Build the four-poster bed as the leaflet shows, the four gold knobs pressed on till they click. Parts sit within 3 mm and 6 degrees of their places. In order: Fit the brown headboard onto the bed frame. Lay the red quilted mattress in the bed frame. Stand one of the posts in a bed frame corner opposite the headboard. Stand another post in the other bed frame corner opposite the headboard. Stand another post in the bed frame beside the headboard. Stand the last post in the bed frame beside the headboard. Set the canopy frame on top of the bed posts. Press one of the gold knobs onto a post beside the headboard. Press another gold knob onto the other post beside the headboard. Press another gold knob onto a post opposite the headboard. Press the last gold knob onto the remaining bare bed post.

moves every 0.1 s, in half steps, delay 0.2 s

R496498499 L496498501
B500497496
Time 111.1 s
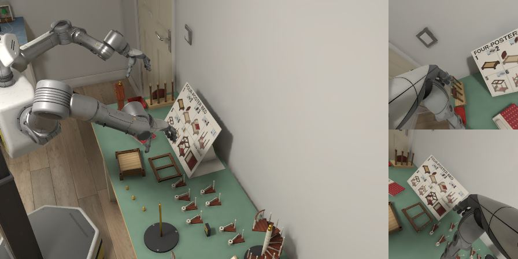C539 R469765556500600500575500566104t509490633i525612635m507613635r489613631e400667488 L435761686500600500425500434104t509510633i525388635m507387635r489387631e338723714

B501489484
R499498497 B503477468
L505498491 B504466453
B504457440
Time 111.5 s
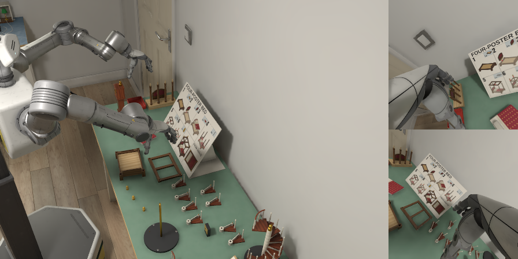C539 R470764547500600499578500562104t509490633i525612635m507613635r489613631e399667481 L441761679500600499422500438104t509510633i525388635m506387635r489387631e347723710

B503451432
B503448427
B503448427
B504451430
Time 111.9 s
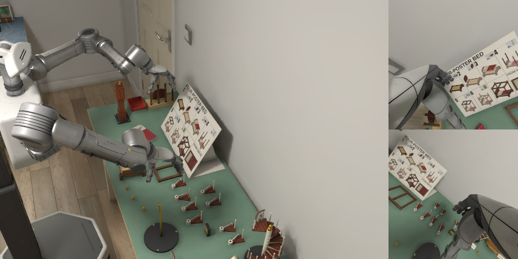C539 R477765501500600500589500546104t509490633i525612635m507613635r489613631e393667451 L474761636500600500411500454104t509510633i525388635m507387635r489387631e386723686

B504456438
B503464449
B502474463
B501486479
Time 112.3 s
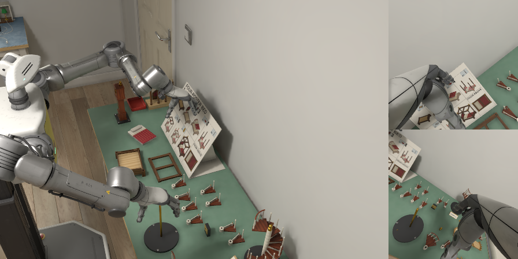C539 R474765458500600501596500530104t509490633i525612635m507613635r489613631e382666424 L495761591500600500404500470104t509510633i525388635m507387635r489387631e417723657

hold
hold
hold
hold
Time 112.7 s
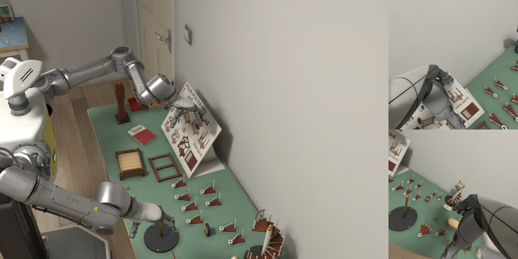C539 R472764451500600500597500526104t509490633i525612635m507613635r489613631e379666420 L497761583500600500403500474104t509510633i525388635m507387635r489387631e423723651

hold
hold
hold
hold
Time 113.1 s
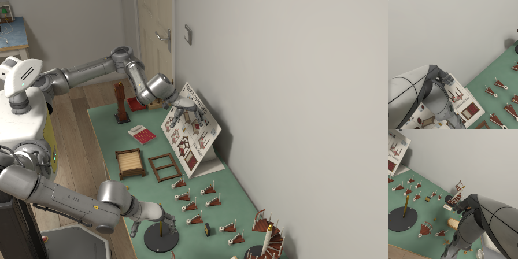C539 R472765450500600500597500526104t509490633i525612635m507613635r489613631e379667419 L498761582500600500403500474104t509510633i525388635m507387635r489387631e423723650

hold
hold
E502499
E519492
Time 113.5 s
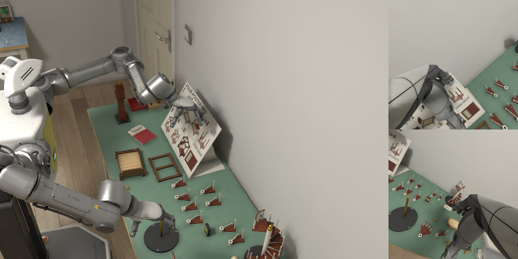C539 R472765451500600500597500526104t509490633i525612635m507613635r489613631e380667419 L498761583500600500403500474104t509510633i525388635m507387635r489387631e423723650

E547480
E577468
E594461
E589463
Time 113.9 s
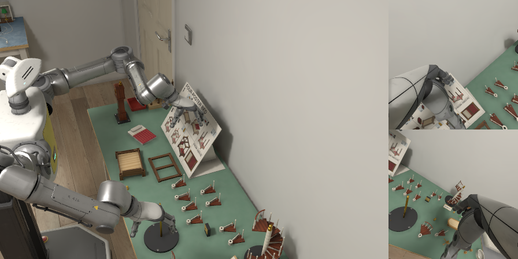C539 R472765450500600500597500526104t509490633i525612635m507613635r489613631e380667419 L498761583500600500403500474104t509510633i525388635m507387635r489387631e423723650

E564473
hold
hold
hold
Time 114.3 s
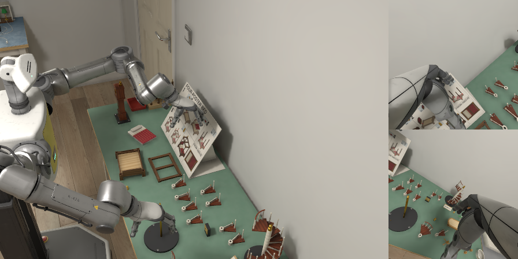C539 R472765450500600500597500526104t509490633i525612635m507613635r489613631e380667419 L498761582500600500403500474104t509510633i525388635m507387635r489387631e423723650

hold
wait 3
L499496502501502498500
L507492504502506494500
L517486506504510489500
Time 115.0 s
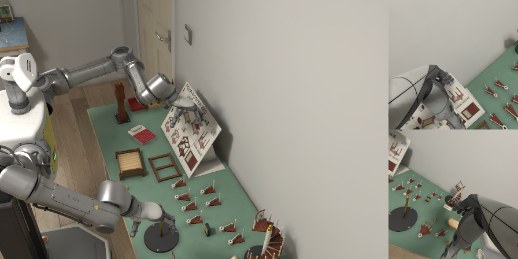C539 R472765450500600500597500526104t509490633i525612635m507613635r489613631e380667419 L498761583500600500403500474104t509510633i525388635m507387635r489387631e423723650

L529478508508518482500e497492503
L540466512513526473500e493488508
L548454514520534467500e489486513
L554444516529542459500e485484518
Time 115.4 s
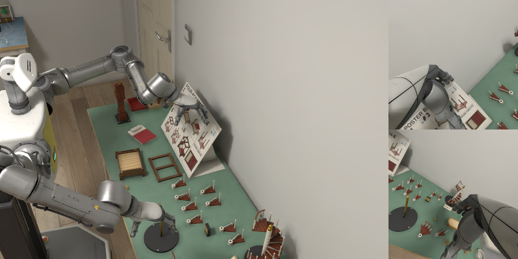C539 R472765450500600500597500526104t509490633i525612635m507613635r489613631e379667419 L505756584513599506402513487104t509510633i525388635m507387635r489387631e422721652

L554436514539548454500e486484516
L551428513549556449500e483482520
L542424508560562447500e476480526
L530422504574566443500e474476527
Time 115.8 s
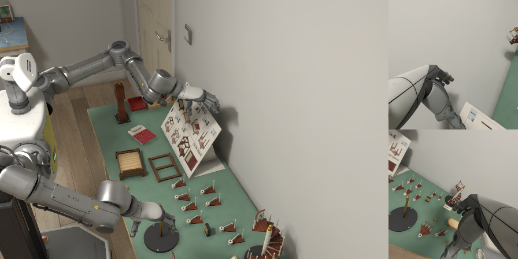C539 R472765450500600500597500526104t509490633i525612635m507613635r489613631e379667419 L518743587546586521413540527104t509510633i525388635m507387635r489387631e419717655

L516430497589568442500e475478525
L499446489602570442500e472478526
L482472485612572445500e470478526
L468502487624574447500e468478527
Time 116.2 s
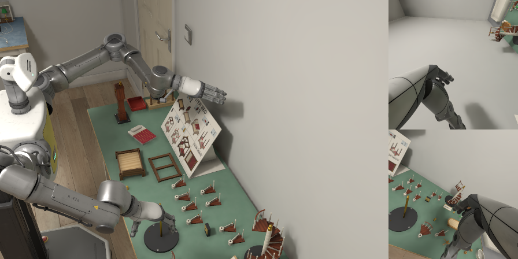C539 R472765450500600500597500526104t509490633i525612635m507613635r489613631e380667419 L524727586586541529457531585104t509510633i525388635m507387635r489387631e413711661

L454536497631574451500
L443572512634574459500
L433604536638576467500
L426632568639576477500e462478525
